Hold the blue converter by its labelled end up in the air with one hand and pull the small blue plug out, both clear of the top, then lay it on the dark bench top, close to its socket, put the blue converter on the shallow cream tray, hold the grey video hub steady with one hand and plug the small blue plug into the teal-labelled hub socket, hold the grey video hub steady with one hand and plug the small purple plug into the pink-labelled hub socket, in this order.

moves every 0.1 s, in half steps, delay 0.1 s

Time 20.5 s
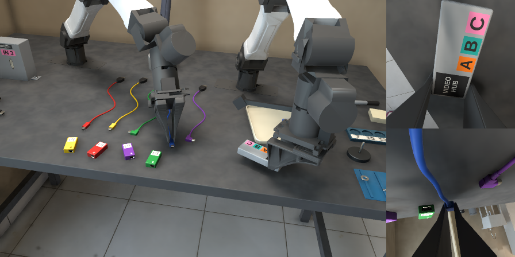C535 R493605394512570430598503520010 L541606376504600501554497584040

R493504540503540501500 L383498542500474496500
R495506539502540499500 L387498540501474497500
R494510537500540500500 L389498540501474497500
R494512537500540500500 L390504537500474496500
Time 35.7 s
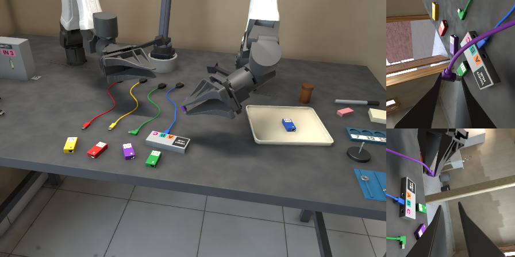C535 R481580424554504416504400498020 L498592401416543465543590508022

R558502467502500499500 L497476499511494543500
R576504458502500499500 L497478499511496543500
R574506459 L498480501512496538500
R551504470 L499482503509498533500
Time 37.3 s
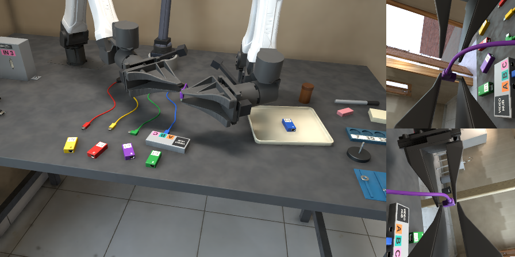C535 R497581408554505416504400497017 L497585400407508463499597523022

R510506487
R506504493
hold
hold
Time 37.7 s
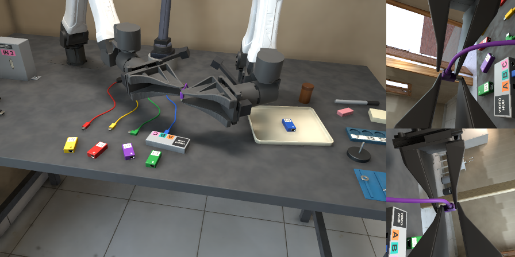C535 R499581405554505416504400496017 L497585400407508463499597523022

R502504499501500502483
hold
hold
hold
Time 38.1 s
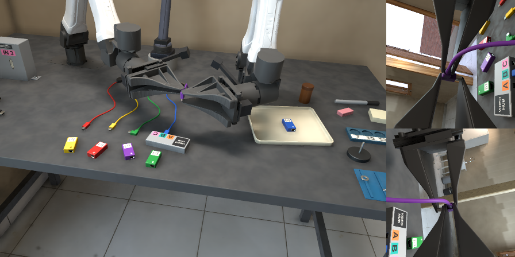C535 R499581405554505416504400496007 L497585400407508463499597523022

hold
hold
L499500503500502500513
hold
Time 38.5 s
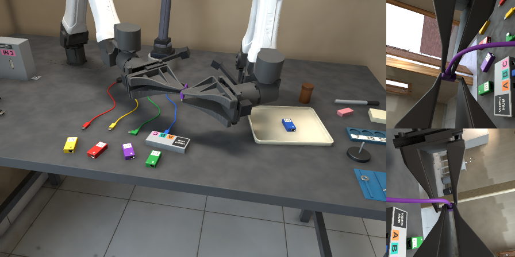C535 R499581405554505416504400496007 L497585400407508463499597523022

hold
hold
L507498506
L520496511
R498504501499498503500 L528498515504500498500
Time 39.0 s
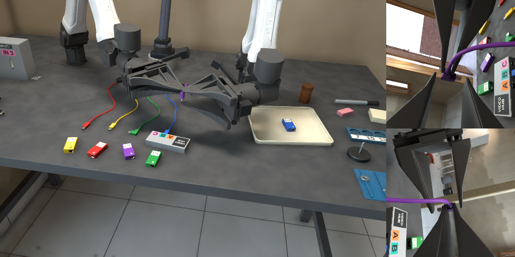C535 R499581405554505416504400496007 L498585401407508463499597523035

R496504502493494509500 L530500514510498494500
R493506505490488517500 L518506508520498490500
R490506508486482523500 L505512502526496485500
R490508508484478528500 L494516496531494481500
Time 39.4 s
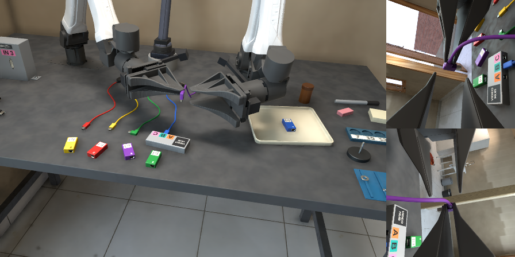C535 R498582406558506419511401501007 L502585402408515463503595531035

R489510509482476529500 L491518493535494479500
R489512509483476531500 L489520494536494478500
R489510509483476531500 L489520494536494478500
R490510508484480528500 L491518493532494478527
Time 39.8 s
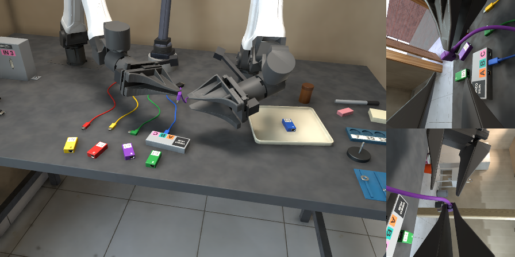C535 R496584407567509426527404512007 L500588401412533464512587548035

R492508506486482523500 L493516494527494482500
R493508505488486518500 L494514496522496486500
R496504506489488515500 L494512496521496489500
R494506507488486518500 L493514494524494486500
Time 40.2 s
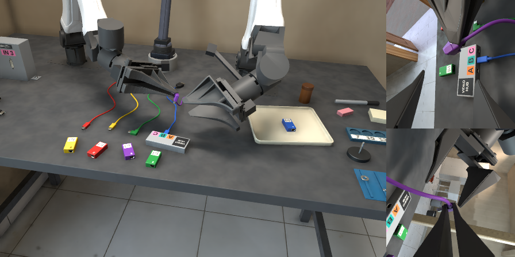C535 R495586409574514434540412525007 L499591400419550470521573565062

R490508506486482523500 L492518492530494483500
R488512507484478528500 L492520492535492479500
R489512509483476531500 L491520493538492478500
R489512511483476531500 L491520493538492476500
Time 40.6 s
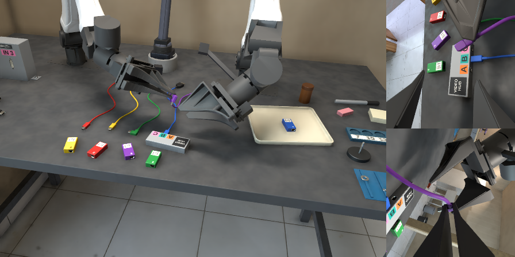C535 R493588410578521441549422538007 L497594399426563477525557578062

R488512512483476531500 L491520493538492476500
R487512510483476531500 L492520492536492478500
R489512509483476531500 L492520490536492478500
R489512511482476529500 L492520490536494478500
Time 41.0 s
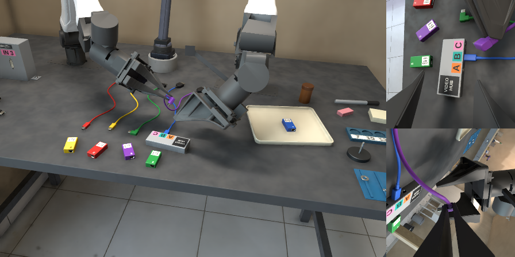C535 R491591412581531450557437554007 L495597397437577490528534590062

R490512513482476529500 L492520492538494476500
R492512512482474529500 L491518493536492478500
R489510511483474531500 L491518493536492478500
R488512512483476531500 L493516494533492480500
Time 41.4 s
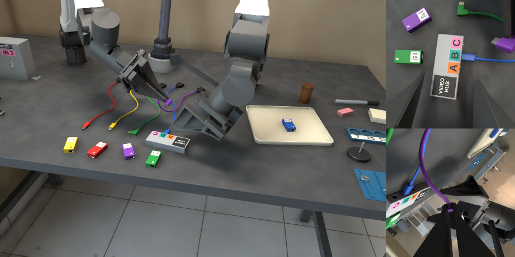C535 R489593414581540458558453567007 L494600396448585505528511595062

R487514510481478532500 L496514495527494482500
R486516508481478532500 L497510497519496488500
R486516508483478531500
R486516508483476531500
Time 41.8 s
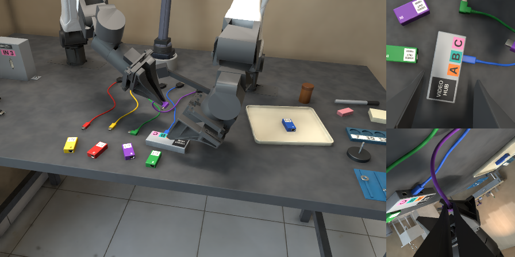C535 R487596416577554465554475581007 L492603395457588519524491597062

R486516508483476531500
R485516506483476531500
R485516506483478531500
R485516506484480528500
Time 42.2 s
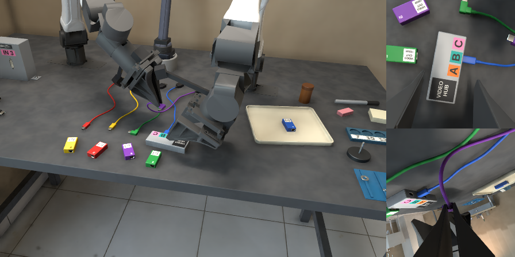C535 R485598417571563470545492589007 L492603395457588519524491597062

R488512507486484523500
R492508506490488517500
hold
hold
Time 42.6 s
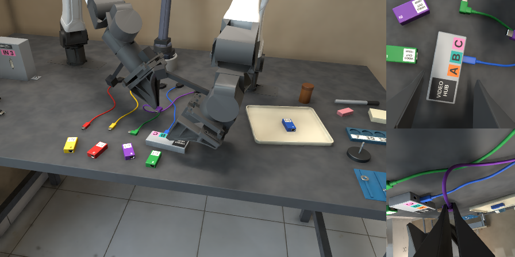C535 R483600418564571471535506593007 L492603395457588519524491597062

R499502498
hold
L500514496
L500534489500498500500
L500546489499496503500
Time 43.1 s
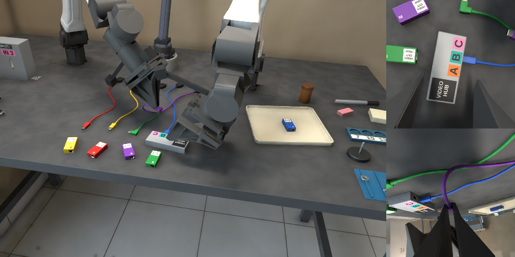C535 R483600418564572472534507594007 L492603395457588520524490597062

L498544494
L497532499
hold
hold
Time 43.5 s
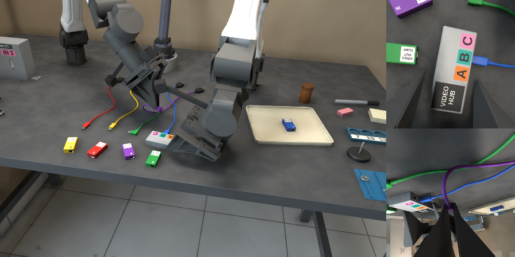C535 R483600418564572472534507594007 L492610394456588518523491597062

hold
L500502500501500502460
L500502500501500502460
L498500501500500500460
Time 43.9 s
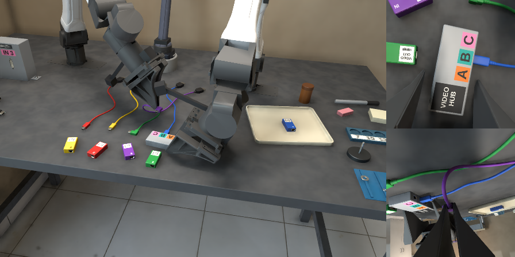C535 R483600418564572472534507594007 L492611394456588518523491597051

L498500501500500500460
hold
hold
R499510492503498501500 L499496498500502500500
R503520477506498500500 L497488499500510500500
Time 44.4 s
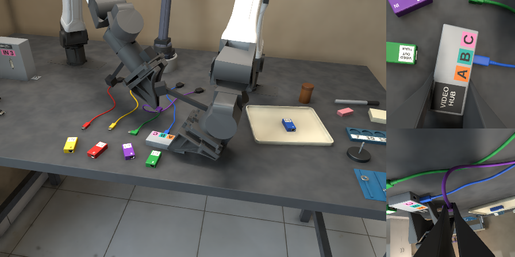C535 R483600418564572472534507594007 L492611394456588518523491597040

R510528468507498497500 L497490499500514500500
R513534462509498496500 L499504498500516500500
R509528470507498497500 L506520498500512496500
R506516482 L517532495496508486500
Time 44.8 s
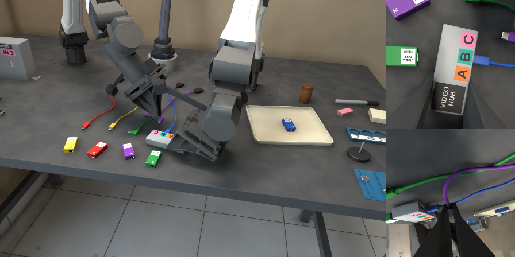C535 R484606412566572476534501594007 L492611393458588522532491594040

L529540492493506477500
L540550492491506469500
L546556490490506465500
L547556489
L546554490490506465500
L546554490
hold
R502506495499498498500
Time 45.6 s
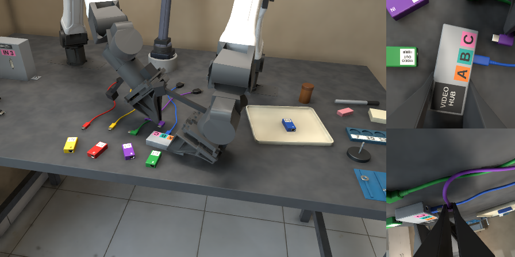C535 R485606411566572476534501594007 L493612393460589522532491594040

R506512484497494497500
R508514477
R504510479
R499506483
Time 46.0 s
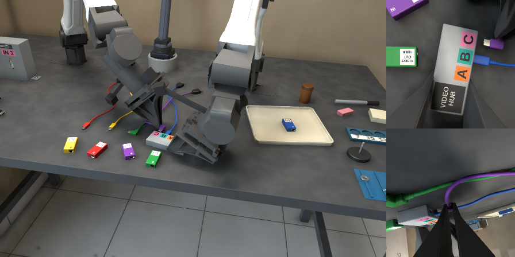C535 R485608408567571477532501595007 L493612393460589522532491594040

R497504488
R493498477492500501500 L550554501494508464500
R486488456481506506500 L555552523502514462500
R481484445475510508500 L559550534505516461500
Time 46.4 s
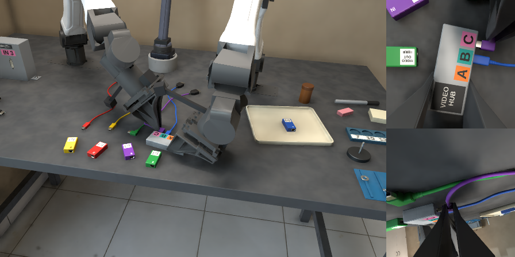C535 R485609406567570476531502595007 L493612393460589522532491594040

R484486446 L559550532505516461500
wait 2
R485492454478510505500 L557550528504516462500
R482498458480510508500 L556550526
R478504462482510510500 L556550525
R475506461483510511500
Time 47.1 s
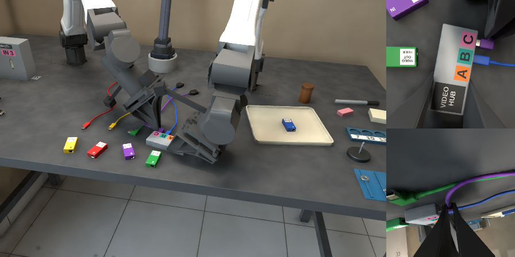C535 R484609405566571475532503595007 L493612394460589523533490594039

R481494454479510507500 L558550530
R488482444474510504500 L560550536505518461500
R490480444473510503500
R490480444
hold
hold
R484490450477510507500 L557550528504516462500
R480498456480510510500 L556548525504514462500
R474506463485512511500 L554548521502514462500
R473510466486512512500
R480498456480510508500 L557550528504516462500
R489482446474510504500 L559552534505516461500
R490480444 L559550534505518461500
R490482444474510504500
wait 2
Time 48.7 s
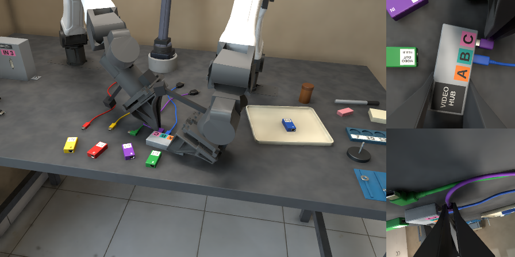C535 R484609405566571475532504595007 L493612394460589524533490594039

R479480424464514508500 L566548550511522459500
R468476403457520511500 L573544567518528456500
R459468381448526515500 L580540584525534455500
R451458362439530519500 L585536601531538455500
R442448344430536520500 L592530618537542452500
R433438328422540521500 L598526632543546452500
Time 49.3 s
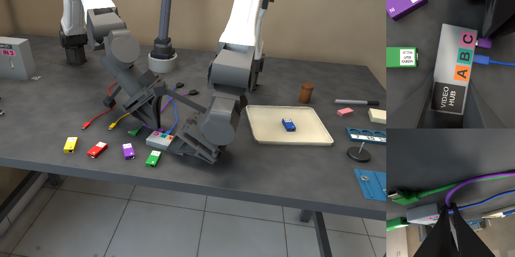C535 R483609403565572473533505594007 L493612395461589525534489593040

R432438327420540522500 L599524634543548452500
R434438330
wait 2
R450444354432532513500 L588528608533540454500
R464452376440526507500 L578532583524532458500
R476464400451520501500 L569536562515524459500
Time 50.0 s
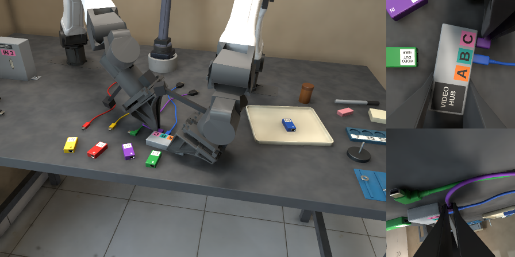C535 R483608403565571473533505594007 L493612394461589524534490594040

R484474420461514499500 L561540544510520461500
R483478423466514506500 L561542542510520461500
R481482423469516513500
R479482422469516519500 L562544546510520461500
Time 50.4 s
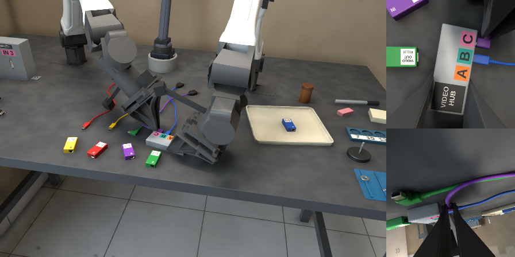C535 R483609404567570474532504595007 L493612394460589523533490594040

R479482422467516520500
R480476420463516511500 L561542544
R479472418460518502500 L562542546
R474466405453520502500 L568542559514524460500
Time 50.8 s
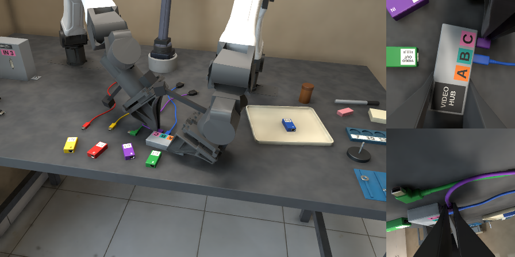C535 R483609404564573475532504595007 L493612394460589523533490594040

R468460392449524508500 L571540572519528457500
R461454380444526512500 L576540585525534455500
R454446363437530515500 L584538599531538455500
R440434341425538518500 L592530622539544453500
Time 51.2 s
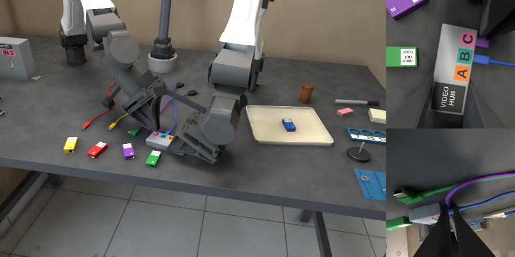C535 R483608403565571473533506594007 L493612394461589524533490594040

R429420319416544522500 L599524641545550451500
R429418317414546523500 L601522644547552452500
R429418319
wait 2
R444432344425536518500 L591526620537544454500
R457444364436530513500 L582530598529536455500
R469456387446524510500 L574534575522530458500
R478466412457518507500 L567538557514524460500
R488474436468512502500 L560542536506518463500
R497482460480508500500 L553544517501512465500
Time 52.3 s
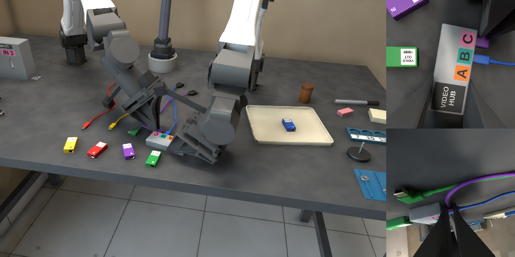C535 R483608403565571473533505594007 L493612394460589523533490594040

R505488485492502497500 L546544496493506466500
R513494510502498495500 L541544479487500469500
R519498535514492492500 L535544459482494473500
R523502555524490490500 L531542444477490475500
R519502555527490491500 L526542444
R519502555 L526542444
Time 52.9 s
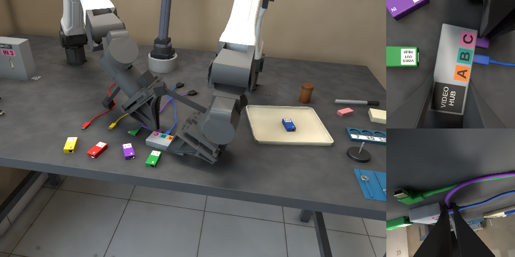C535 R485608405567570476531503595007 L493612392459589521531492595040

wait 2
R512502538517492493500 L516530461482494482500
R508498525511494495500 L508516477487498490500
R504496509505496496500 L501504491495498498500
R499494498501500497510 L494494502500500504500
R503496501501500497506 L493492503502500504500
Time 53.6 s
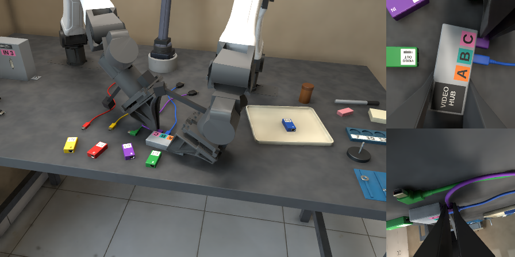C535 R485608405567570476531503595008 L492611393458588522532492594039

R507496506 L495494504
hold
R504496505
R500486504
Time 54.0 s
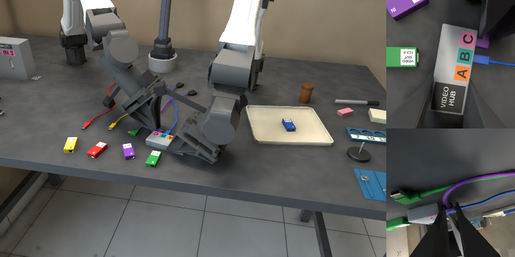C535 R485608405567570476531503595014 L492611393458588522532492594039

R495472509 L496496502501500502510
R482458525502498499500 L496496500499500503508
R466448542502498499516 L496496500498500501500
R452440561 L500498500497500493500
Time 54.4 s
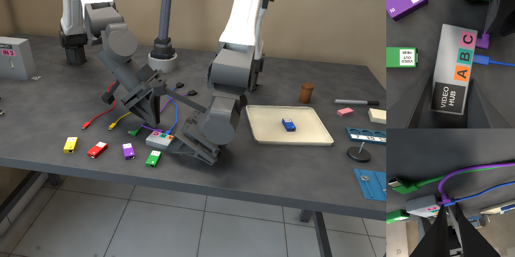C535 R483603408567570476531503595013 L492611393458588522532492594047

R439436573 L504502500495498483500
R433438580 L508502499491498473500
R433442580 L509502496488500466500
R442450569 L509502496487502462500
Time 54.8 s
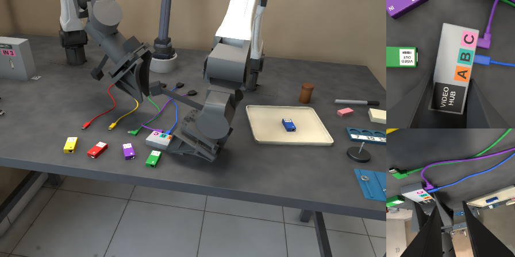C535 R474593419568570476531503595029 L492611393466592519531492595047

R452460557 L511502495485502459500
R471476534 L512502497485500459500
L512500497484500461500
L510500498487500469500
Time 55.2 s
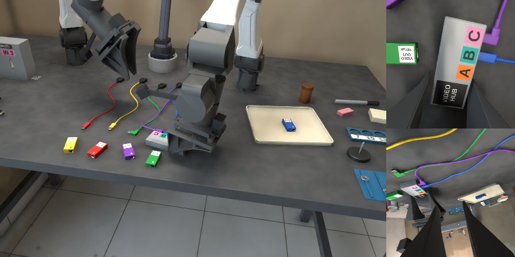C535 R465585429567570476531503595029 L494612392490599510531493595047

R498500505 L507500497491500473500
hold
hold
hold
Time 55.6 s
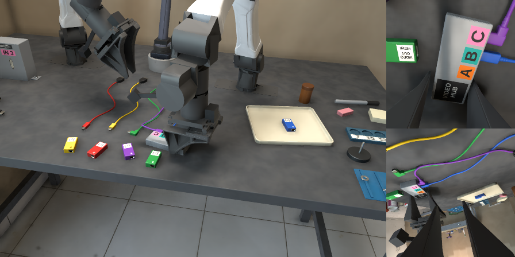C535 R465585430567570476531503595029 L495612392507600503530495595047

L503502501499500498460
L503502501499500498460
L502502499499498498460
hold
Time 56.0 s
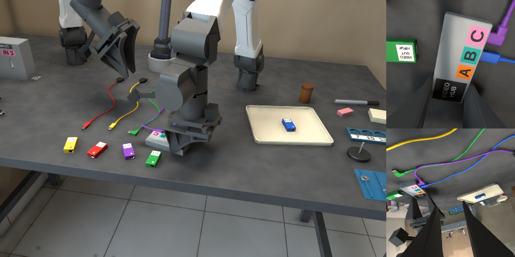C535 R465585430567570476531503595029 L495612392507600503531495595039

L504500498
L512490497499500498500
L523478493500504500500
L547468487500508500500
L571468479499512503500
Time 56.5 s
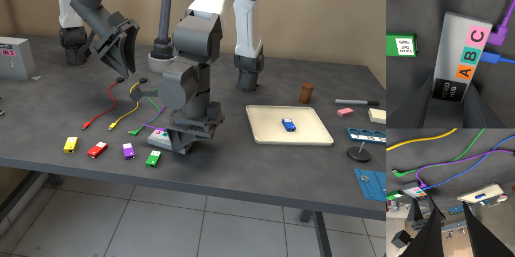C535 R465585430567570476531503595029 L499609391507600503532495595039

L591480473499518503500
L603490470502520504500
L612494467502522504500
L615500465500522504500
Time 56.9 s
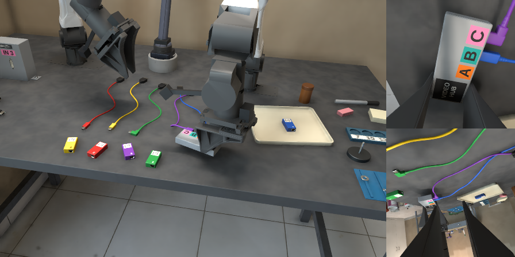C535 R465585430567570476531503595029 L517607385506600503543495590039

L619502464500524504500
L617502464500524504500
L615500465500524504500
L616500467500522504500
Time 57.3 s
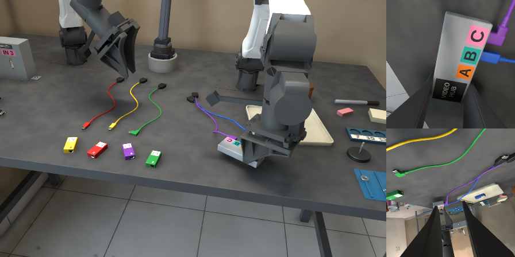C535 R465585430567570476531503595029 L537607378504600501554497584039

L614504468500522504500
L609512470500522504500
L595520474500520504500
L578526479500516504500
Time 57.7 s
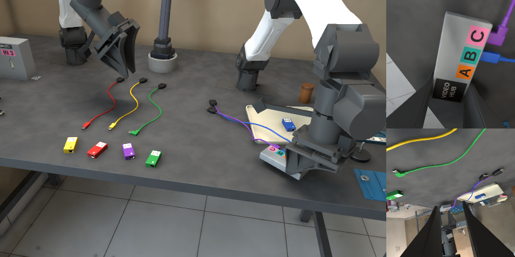C535 R465585430567570476531503595029 L559608371502600500566499575039

L550526486499510503500
L528524489
hold
hold
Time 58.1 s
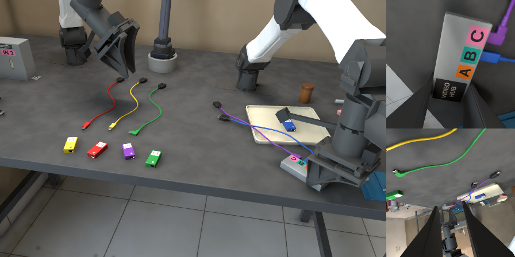C535 R465585430567570476531503595029 L566612369501600500569499573039

hold
L500510496498502501510
L500510496498502501508
hold
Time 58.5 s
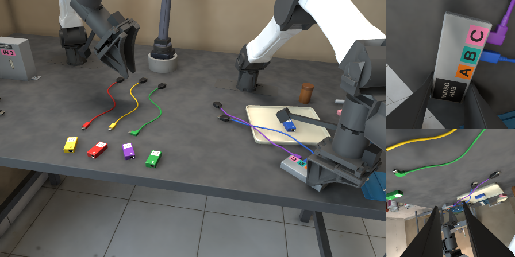C535 R465585430567570476531503595029 L566612368501600500569499572047

hold
L499494498500502500513
L499472498
L498450505497502497500
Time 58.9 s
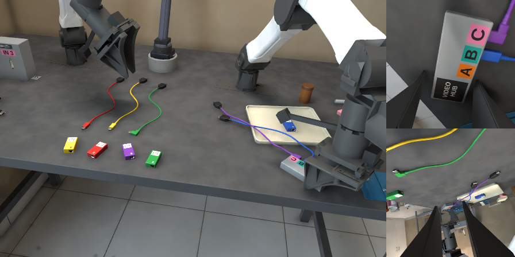C535 R465585430567570476531503595029 L566610368502600499569499572060

L495436509492502492500
L495424515486500486500
L494420522484500483500
L496434521488500486500
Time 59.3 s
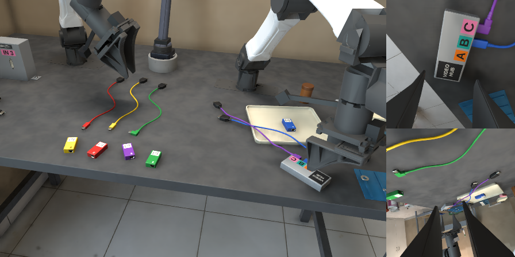C535 R465585430567570476531503595029 L565597371508599492569500572060

L499462513492500492500
hold
hold
hold
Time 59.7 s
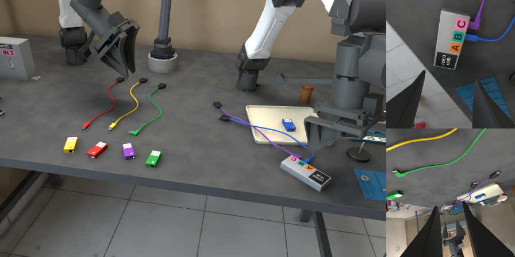C535 R465585430567570476531503595029 L565593372511599489570500572060

hold
hold
hold
hold
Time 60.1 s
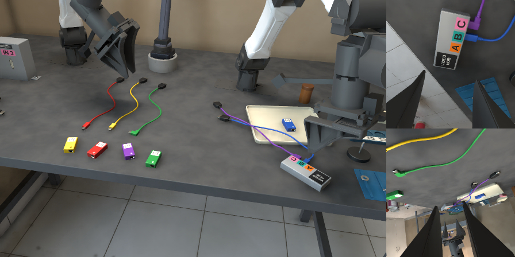C535 R465585430567570476531503595029 L565593372511599489570500572060

hold
hold
